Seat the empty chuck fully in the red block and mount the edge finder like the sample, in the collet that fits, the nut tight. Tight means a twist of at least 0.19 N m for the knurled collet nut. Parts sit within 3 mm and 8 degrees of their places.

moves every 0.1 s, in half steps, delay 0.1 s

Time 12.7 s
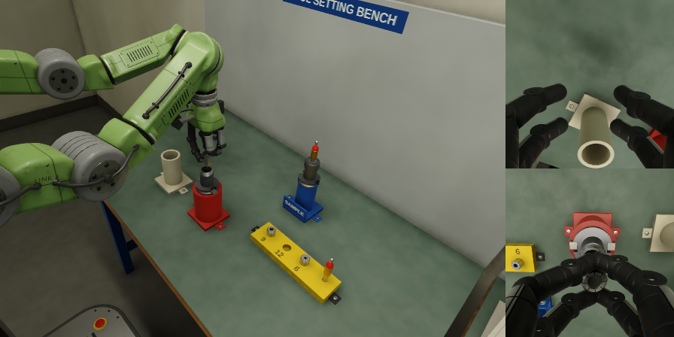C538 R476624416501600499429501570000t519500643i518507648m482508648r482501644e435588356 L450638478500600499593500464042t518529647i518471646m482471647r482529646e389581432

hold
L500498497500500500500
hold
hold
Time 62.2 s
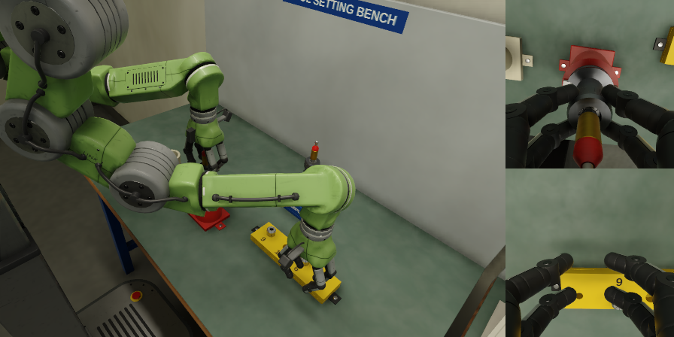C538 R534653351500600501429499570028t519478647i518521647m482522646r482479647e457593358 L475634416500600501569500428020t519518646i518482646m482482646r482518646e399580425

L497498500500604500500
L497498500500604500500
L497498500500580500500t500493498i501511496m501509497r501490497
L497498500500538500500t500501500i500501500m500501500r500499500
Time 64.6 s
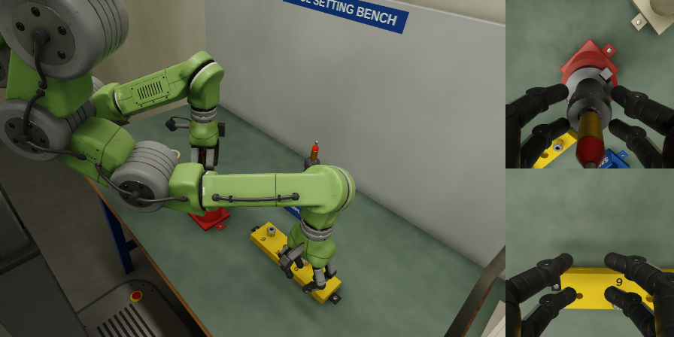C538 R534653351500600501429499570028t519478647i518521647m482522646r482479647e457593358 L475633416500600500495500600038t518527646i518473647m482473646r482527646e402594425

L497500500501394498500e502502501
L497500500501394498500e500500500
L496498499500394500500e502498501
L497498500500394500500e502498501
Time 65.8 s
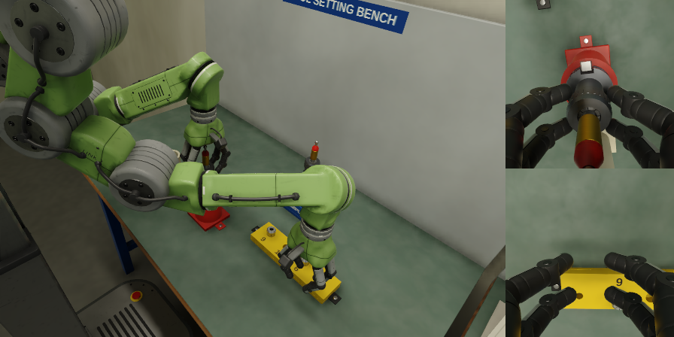C538 R534653351500600501429499570028t519478647i518521647m482522646r482479647e457592358 L475634416500600500418500443028t518522646i518477647m482478646r482522646e403597425

Lt500501500i500499500m500500501
Lt500490497i500515495m500514496r500486496
Lt500479491i500530487m500529487r500471487
L497500500500524500500t500473487i500539479m500537479r500462480
L498498499500564500500i500537480m500535480r500466481
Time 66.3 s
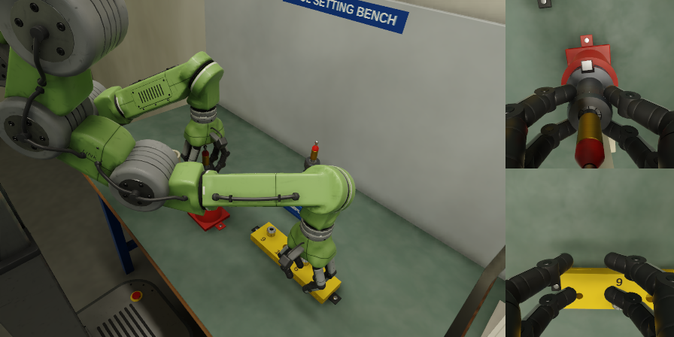C538 R534653351500600501429499570028t519478647i518521647m482522646r482479647e457592358 L475634416500600500418500443022t518519646i518481646m482482646r482518645e403597425

L497498498500592500500m500534481
L496498499500600500500m500533482
L496496499500602500500
L496498499500602500500
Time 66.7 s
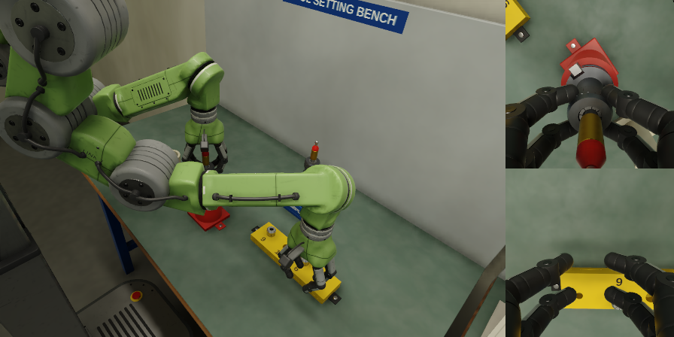C538 R534653351500600501429499570028t519478647i518521647m482522646r482479647e457592358 L475634416500600500400500500020t519518645i518482645m482484645r482517645e402594425

L496498499500600500500
L496496499500600500500
L496498499500600500500
L496498499500600500500
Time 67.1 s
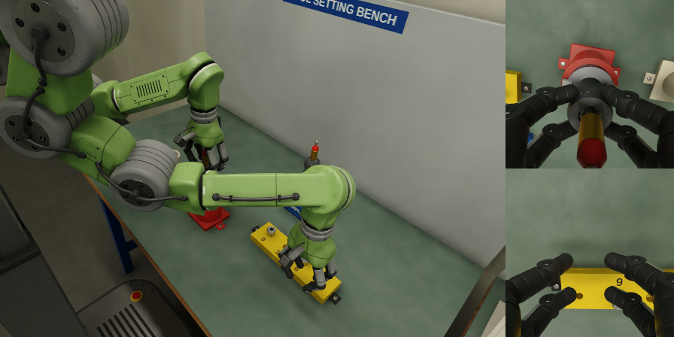C538 R534653351500600501429499570028t519478647i518521647m482522646r482479647e457592358 L476634416500600500429500570020t519518645i518482645m482484645r482517645e401591425

L496498499500602500500
L496498499500602500500
L494498501500600500500
L494498501500600500500
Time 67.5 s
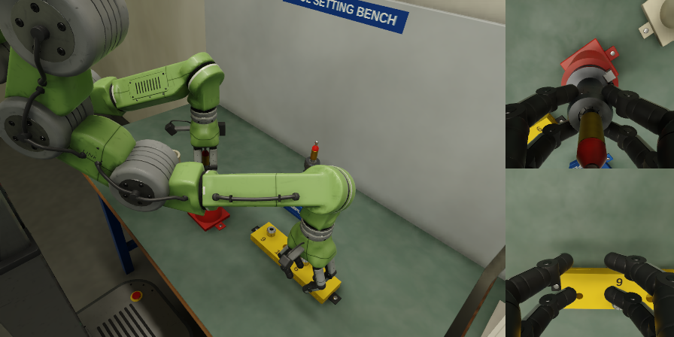C538 R534653351500600501429499570028t519478647i518521647m482522646r482479647e457592358 L476634416500600500498500600020t519518645i518482645m482484645r482517645e400588425

L494498501500600500500
L494498501500600500500
L496498502500602500500
L496498502500602500500
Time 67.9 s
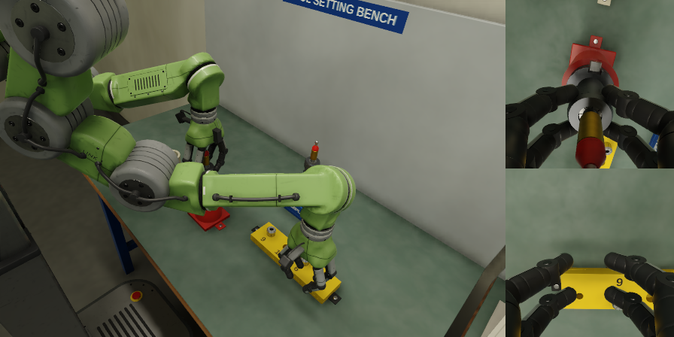C538 R534653351500600501429499570028t519478647i518521647m482522646r482479647e457592358 L475634416500600500568500573020t519518645i518482645m482484645r482517645e400585425

L496498502501600498500
L496498502501600498500
L497498500500600500500
L497498500500602500500
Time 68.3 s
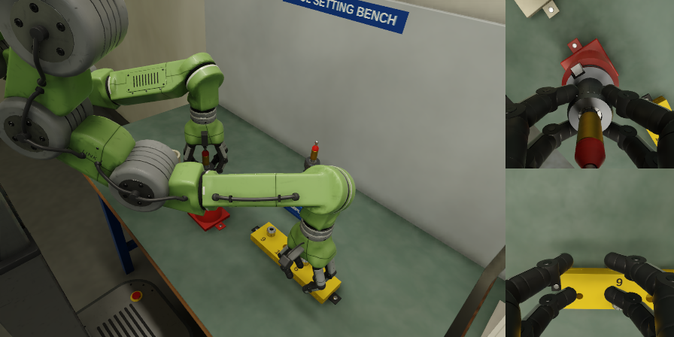C538 R534653351500600501429499570028t519478647i518521647m482522646r482479647e457592358 L475634416500600500600500505020t519518645i518482645m482484645r482517645e399582425

L497498500500594500500e501496498
L497498500500578500500
L497498500500562500500
L497496500501546498500i501536480m501532483r501466482e500500500
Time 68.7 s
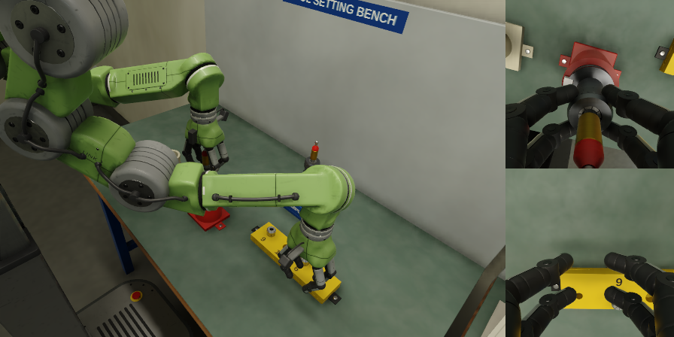C538 R534653351500600501429499570028t519478647i518521647m482522646r482479647e457593358 L475634416500600500580500440020t519518645i518482645m482484645r482517645e399580425

L497496500501538498500i501536480m501532482r501466482
L497498500500534500500i501536480m501532483r501466482
L497498500500532500500i501536480m501532483r501466482
L497496500500528500500t498477489i501536480m501532483r501467482
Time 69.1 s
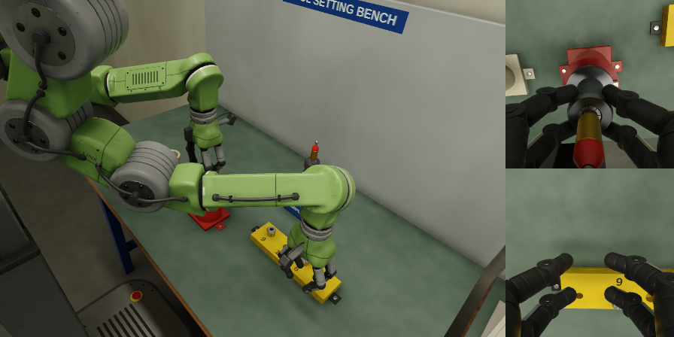C538 R534653351500600501429499570028t519478647i518521647m482522646r482479647e457593358 L475634416500600500557500418020t520518645i518482645m482484645r482517645e399580425

L498496499500518500500i501536480m501532483r501466482
L498496499500508500500i502536480m502531483r502466482
Li502536480m502532483r502467482
Li502536480m502532483r502467482
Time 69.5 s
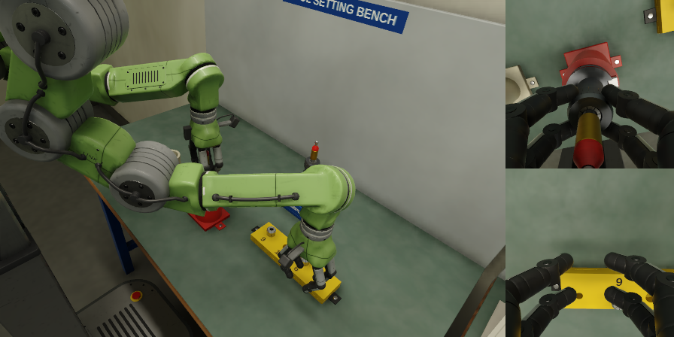C538 R534653351500600501429499570028t519478647i518521647m482522646r482479647e457593358 L475634416500600500545500411020t519518645i518482645m482484645r482517645e399579425

Li502536480m502532483r502467482
L498498499500508500500i502536479m502532482r502467481
L498498499500516500500i502536479m502532482r502467481
L498496499498516499500i502536479m502532482r502467481
Li502536479m502532482r502467481
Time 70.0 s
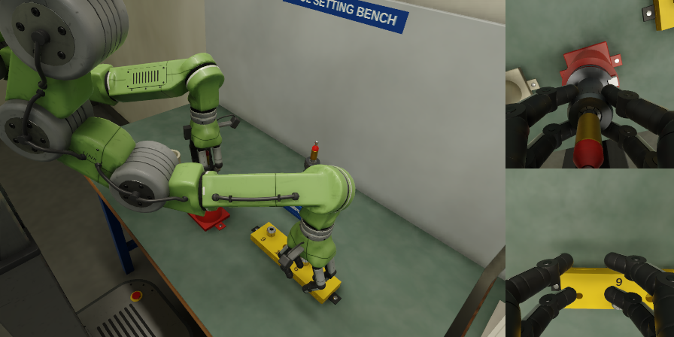C538 R534653351500600501429500570028t519478647i518521647m482522646r482479647e457593358 L475634416499600500540501409020t519518645i518482645m482484645r482517645e399579425

L498496499500504500500i502536479m502532483r502467482
Li502536479m502532483r502467482
Li502536479m502532483r502467482
L498496499501508498500i502536479m502532482r502467481
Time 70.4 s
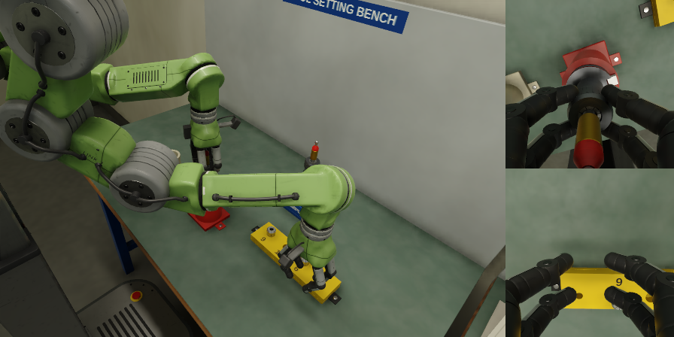C538 R534653351500600501429499570028t519478647i518521647m482522646r482479647e458593358 L475634416499600500537500407019t519518645i518482645m482484645r482517645e399578425

L498496499501518498500i502536479m502532482r502467481
L498496499498526499500i502536479m502532483r502467482
L498496499498528499500i502536479m502532483r502467482
L498496499500528500500i502536479m502532483r502467482
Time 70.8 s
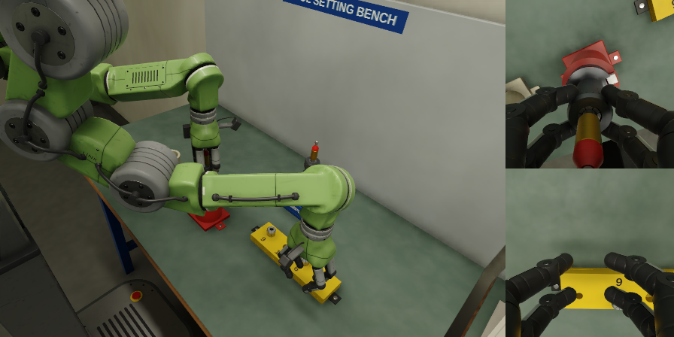C538 R534653351500600501429500570028t519478647i518521647m482522646r482479647e457593358 L475634416500600500527500404019t519517645i518482645m482484645r482517645e399578425

L498498499500528500500i502536479m502532483r502467482
L498496499500522500500i502537479m503531483r503467482
L498496499500514500500i503537478m503530483r503467481
Li503537478m503529483r503467481
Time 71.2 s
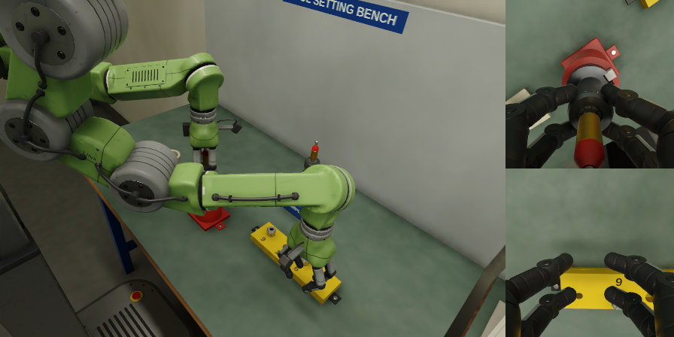C538 R534653351500600501429500570028t519478647i518521647m482522646r482479647e458593358 L475634416499600500511500401019t521517645i518482645m482486645r482517645e399577425

Lt496478489i503537478m503529483r503467481
Li503537479m503529484r503467482
L498498499500500500500i503537479m503529484r503467482
Li503537479m503529484r503467482
Li503537478m503529483r503467481
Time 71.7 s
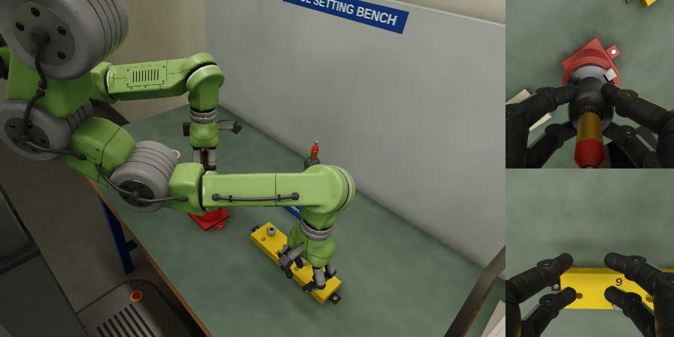C538 R534653351500600501429500570028t519478647i518521647m482522646r482479647e458593358 L475634416499600500512500401019t521517645i518482645m482486645r482517645e399577425

Li503537478m504529483r503467481
Lt498486494i502524489m502519491r502479490
L498498499500508497500t500498499i500505499m500503499r500496499
L501498498500510497500t500501500i500499500m500499500r500501500
Lt499502500m500498500r500501500
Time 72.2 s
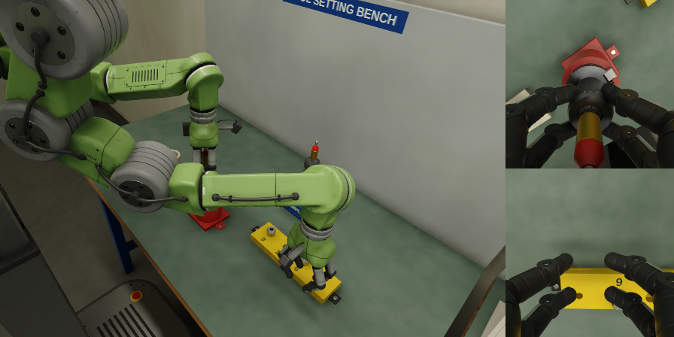C538 R534653351500600501429500570028t519478647i518521647m482522646r482479647e458593358 L475634416500600500510500401021t522517645i518480646m482485645r482518645e399577425

Lt499503500i500499500m500498500r500501500
L500500500t499503500m500498500r500502500
Lt499509501i500494500m500490500r500508500
Lt499512501i500491500m500486500r500512501
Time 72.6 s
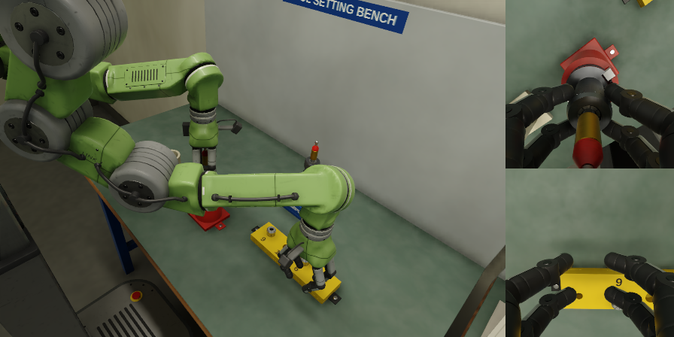C538 R534653351500600501429500570028t519478647i518521647m482522646r482479647e458593358 L475634416500600500508500400027t521521645i518478646m482482646r482520645e399577425

Lt498508501m500485500r500509501
Li500496500m500493501
Lm500499501
Lm500502501
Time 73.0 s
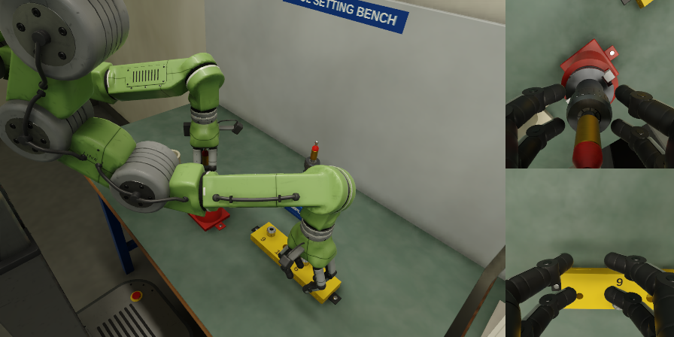C538 R534653351500600501429499570028t519478647i518521647m482522646r482479647e458593358 L476634416500600500508500400044t519530646i518470646m482468646r482530646e399577425

L497492500e503504500
Re500502500 L497474500e506504499
Re500498500 L498450499e506498499
L498426499e511486498
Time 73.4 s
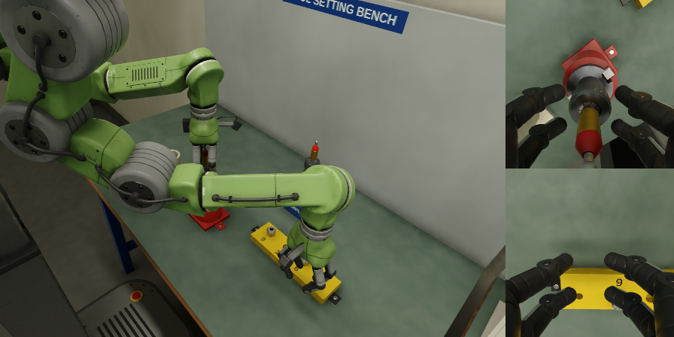C538 R534653351500600501429500570028t519478647i518521647m482522646r482479647e457593358 L475630416500600500508500400044t519530646i518470646m482470647r482530646e399578425

L497412500500500500500e516478499
L498406506e520470499
L500420524500500500500e518470505
L503454558e515482517
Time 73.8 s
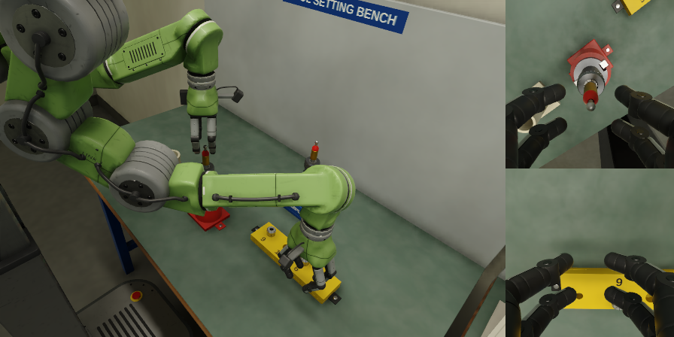C538 R534653351500600501429499570028t519478647i518521647m482522646r482479647e457593358 L476611417501600500508500400044t519530646i518470646m482470647r482530646e402574425

L505486587
L505498598
L505498598
L504498593
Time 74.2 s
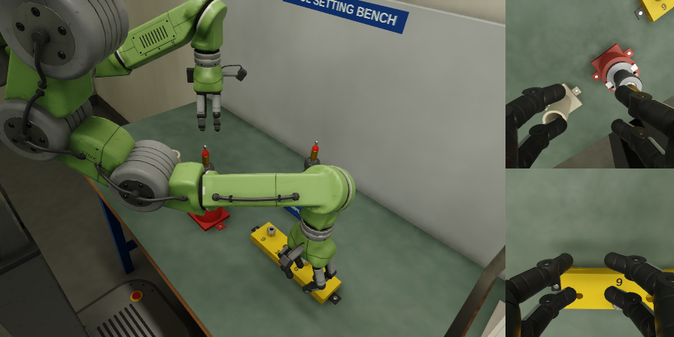C538 R534653351500600501429499570028t519478647i518521647m482522646r482479647e457593358 L477608436501600499508499400044t519530646i518470646m482470647r482530646e404571430

L503498580
L500500559
L499498536
L499498516
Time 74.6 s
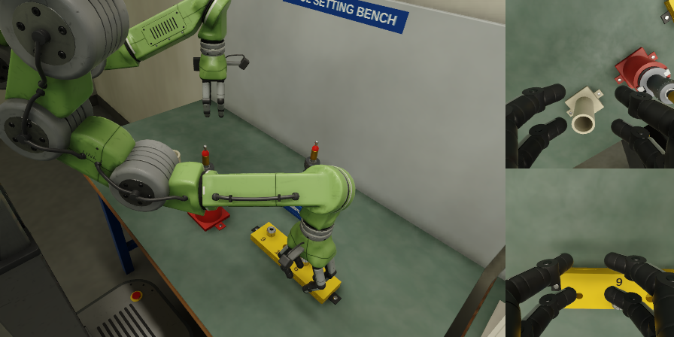C538 R534653351500600501429499570028t519478647i518521647m482522646r482479647e457593358 L478608452500600499508499400044t519530646i518470646m482470647r482530646e406569436

hold
hold
hold
hold
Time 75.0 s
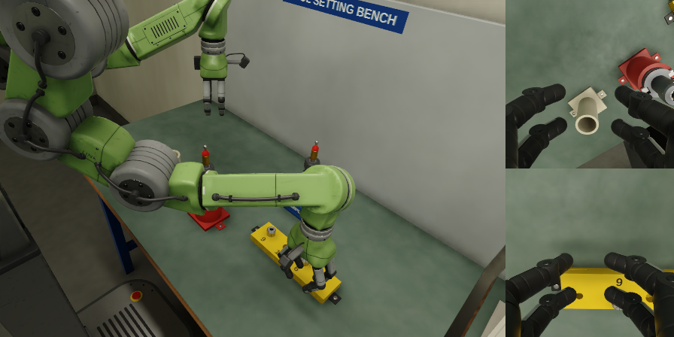C538 R534653351500600501429499570028t519478647i518521647m482522646r482479647e457593358 L478608453501600500508500400044t519530646i518470646m482470647r482530646e406569436

hold
hold
hold
hold
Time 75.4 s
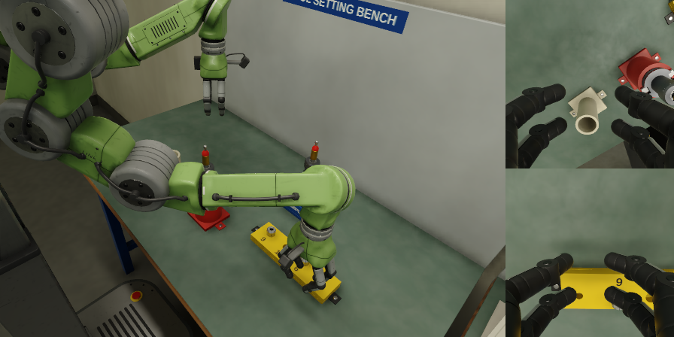C538 R534653351500600501429499570028t519478647i518521647m482522646r482479647e457593358 L478608453501600500508500400044t519530646i518470646m482470647r482530646e406569436

hold
hold
hold
hold
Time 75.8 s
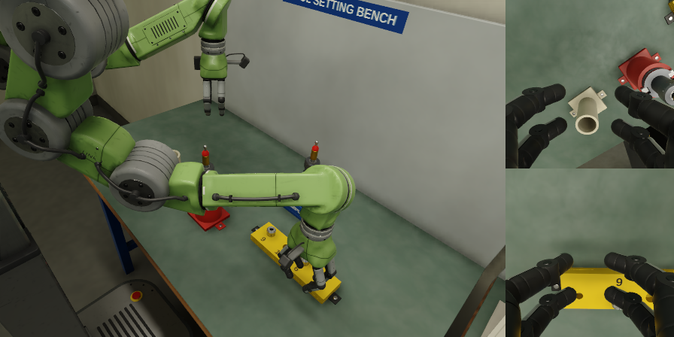C538 R534653351500600501429499570028t519478647i518521647m482522646r482479647e457593358 L478608453501600500508500400044t519530646i518470646m482470647r482530646e406569436

done
